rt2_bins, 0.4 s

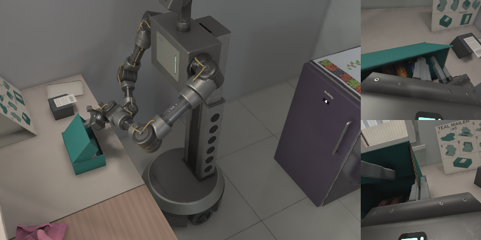R 571 -147 106, 100 -5 -1, -5 -100 2, 2. L 569 -84 145, 67 -44 -61, -55 -83 0, 0. Base. Camera 855 1274 1457, -39 -61 -69, -86 51 3

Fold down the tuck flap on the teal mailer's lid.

0 128 128 128 128 128 128 255 97 134 141 131 132 98 255 128 128 128
